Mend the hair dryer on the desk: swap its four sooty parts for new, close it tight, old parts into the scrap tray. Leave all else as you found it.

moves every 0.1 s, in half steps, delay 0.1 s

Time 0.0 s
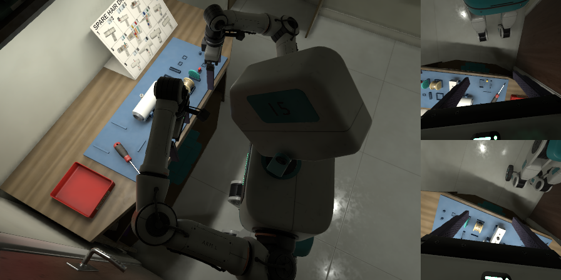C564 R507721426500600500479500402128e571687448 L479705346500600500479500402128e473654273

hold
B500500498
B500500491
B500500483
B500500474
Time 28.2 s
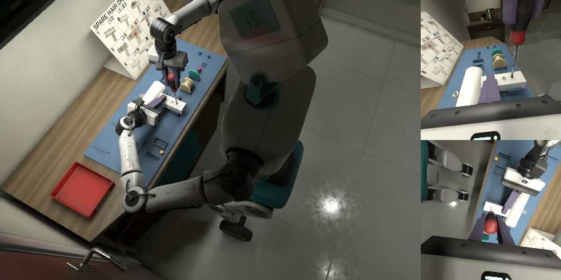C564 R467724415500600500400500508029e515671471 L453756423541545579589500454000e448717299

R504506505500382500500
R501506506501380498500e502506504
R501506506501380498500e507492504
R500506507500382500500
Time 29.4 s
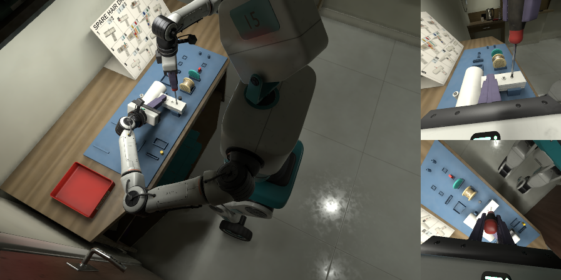C564 R468724417500600500510500401029e516673472 L453756423541545579589500454000e448717299

R499488497500548500500e506464495
R501494496500592500500e507472497
R502500497500614500500
R501500496498616499500
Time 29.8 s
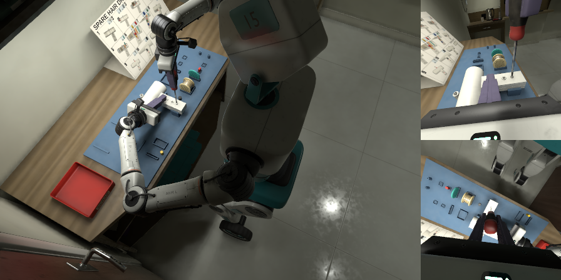C564 R468722416500600500464500407029e517667471 L453756423541545579589500454000e448717299

R499500494498616499500
R496500495500616500500e504476493
R495500497500618500500
R496498499499618502500
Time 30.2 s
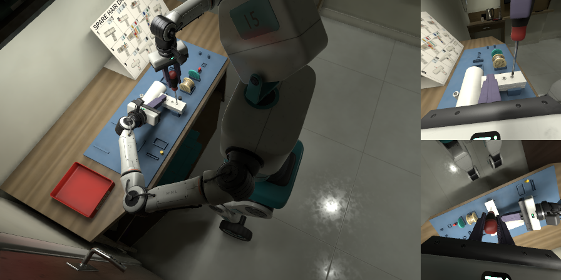C564 R468722415500600500405500468029e518662470 L453756423541545579589500454000e448717299

R496500499500616500500
R496500499500616500500e506474492
R496500499500618500500
R494500501499618502500
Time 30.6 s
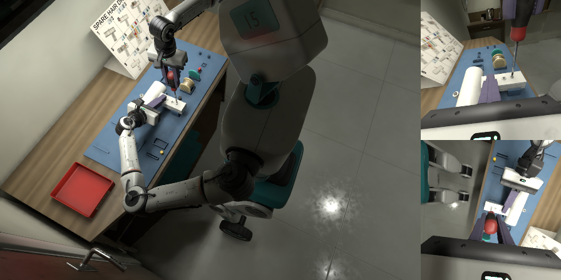C564 R467722415500600500416500553029e519658469 L453756423541545579589500454000e448717299

R496500502500616500500
R496500502500616500500
R495498504500616500500
R497500505500618500500
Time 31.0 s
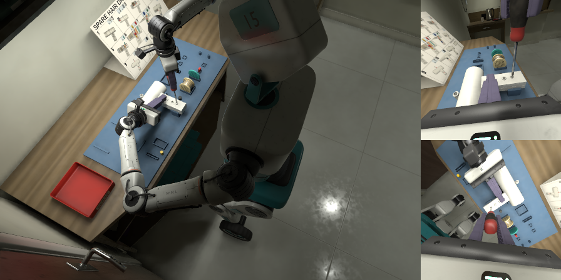C564 R466722416500600500488500599029e520654467 L453756423541545579589500454000e448717299

R498500506500618500500
R499500504500616500500
R502500504500616500500
R502500504500616500500
